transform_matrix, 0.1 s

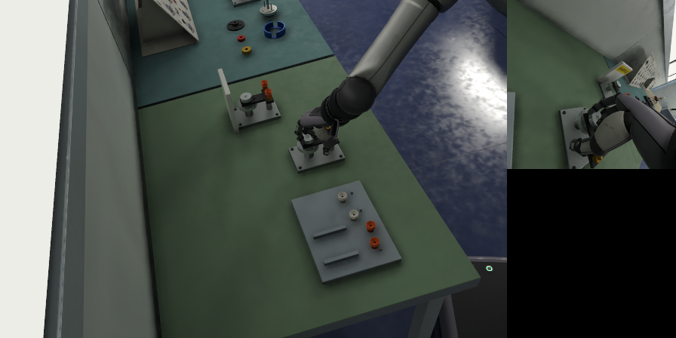R 578 -90 73, 0 0 -100, 83 -56 0, 32, tips 13 8 105, 15 69 105, 6 36 62, -8 34 55. Base. Camera 517 628 817, 19 -65 -74, -98 -12 -15
matrix: 0.559 0.829 -0.002 0.578 0.829 -0.559 0.001 -0.090 0.000 -0.002 -1.000 0.073; gripper: 0.032; thumb: 0.013 0.008 0.105; index: 0.015 0.069 0.105; middle: 0.006 0.036 0.062; ring: -0.008 0.034 0.055
base: 0.000 0.000 0.000

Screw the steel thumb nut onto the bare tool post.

matrix: 0.563 0.827 -0.002 0.571 0.827 -0.563 0.000 -0.108 -0.002 -0.002 -1.000 0.072; gripper: 0.037; index: 0.014 0.079 0.105; middle: 0.005 0.036 0.061
